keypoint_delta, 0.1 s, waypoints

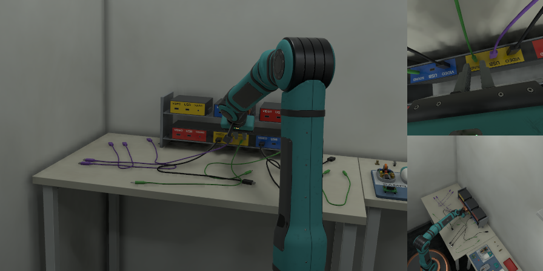R 151 476 1855, 18 65 74, -97 0 23, 19. Camera 565, 1 25 97, 100 -4 0

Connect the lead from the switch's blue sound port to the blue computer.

R463470416531500481537500496
